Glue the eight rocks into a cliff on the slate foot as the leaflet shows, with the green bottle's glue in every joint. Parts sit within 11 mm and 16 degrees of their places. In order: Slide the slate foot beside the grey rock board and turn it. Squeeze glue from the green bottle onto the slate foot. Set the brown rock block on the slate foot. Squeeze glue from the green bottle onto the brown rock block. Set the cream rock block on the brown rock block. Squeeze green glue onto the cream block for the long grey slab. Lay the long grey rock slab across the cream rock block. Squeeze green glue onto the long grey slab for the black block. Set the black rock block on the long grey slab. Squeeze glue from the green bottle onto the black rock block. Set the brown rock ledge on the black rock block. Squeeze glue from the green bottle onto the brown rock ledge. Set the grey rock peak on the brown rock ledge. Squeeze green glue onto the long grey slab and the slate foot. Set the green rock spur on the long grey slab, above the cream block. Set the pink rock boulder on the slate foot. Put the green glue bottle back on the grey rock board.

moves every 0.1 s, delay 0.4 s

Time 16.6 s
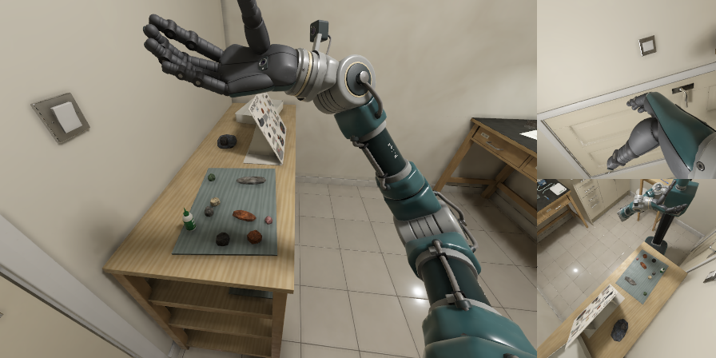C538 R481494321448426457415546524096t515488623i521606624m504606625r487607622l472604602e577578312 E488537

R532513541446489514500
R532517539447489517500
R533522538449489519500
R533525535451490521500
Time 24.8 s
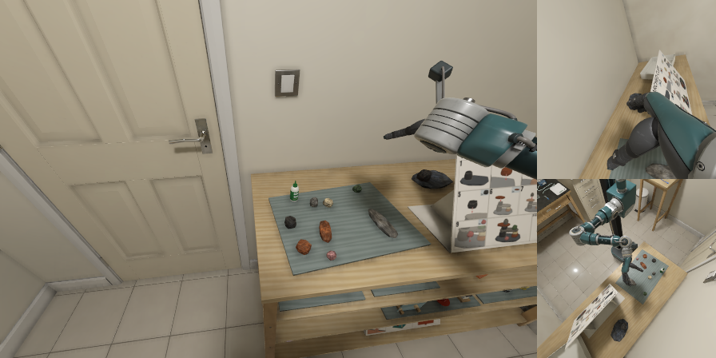C537 R593558374487558581599500515096t515488623i521606624m504606625r487607622l472604602e618541264 E488537

B495468545
B495471541
B495474536
B495478532
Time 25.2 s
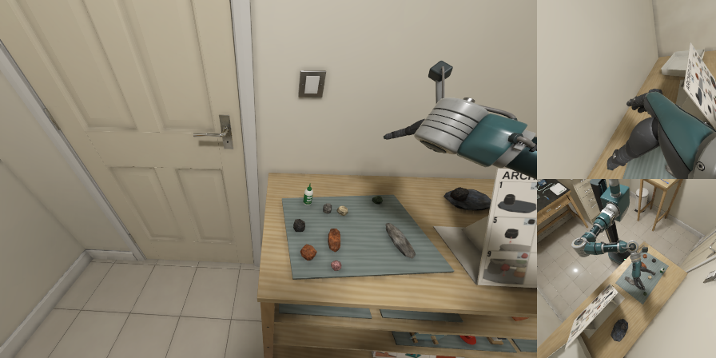C537 R593558374487558581599500515096t515488623i521606624m504606625r487607622l472604602e618541264 E488537

B496481528
B497484523
B498487518
B498490513
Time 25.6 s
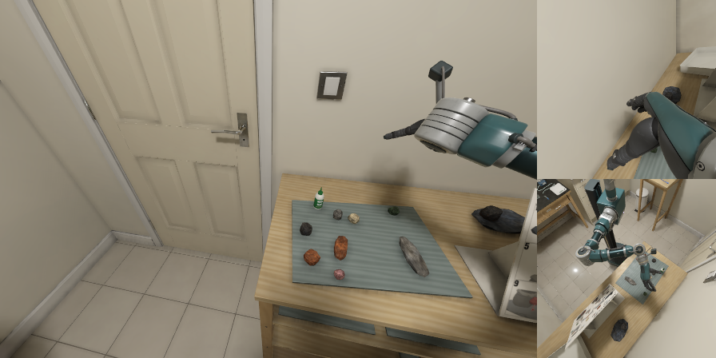C537 R593558374487558581599500515096t515488623i521606624m504606625r487607622l472604602e618541263 E488537

B499493509
hold
hold
hold
